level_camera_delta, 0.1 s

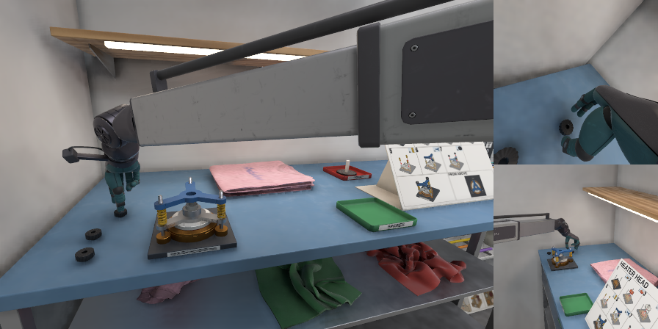R -314 252 535, 0 100 0, -53 0 85, 47, tips 15 17 122, 24 79 123, 6 79 123, -8 32 78, -18 32 71. Base. Camera 291, 1 26 96, 100 -2 0

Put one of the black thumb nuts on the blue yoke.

R500509500500500500489t500506500i500495500m500495500r499499499l500500500 B500500500
